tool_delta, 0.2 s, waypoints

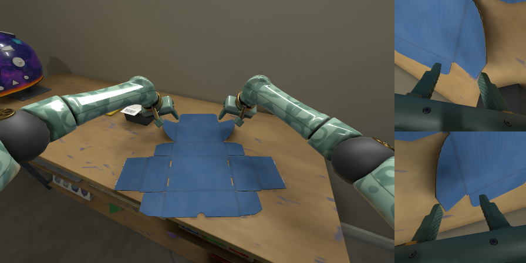R 132 392 550, -24 85 47, -96 -27 1, 61. L -121 394 553, 24 84 48, -96 28 -1, 62. Base. Head 0 40. Camera 453, 0 64 76, 100 0 0

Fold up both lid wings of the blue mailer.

R497520494490500505487 L497479493510500496486 B500500500 E499500
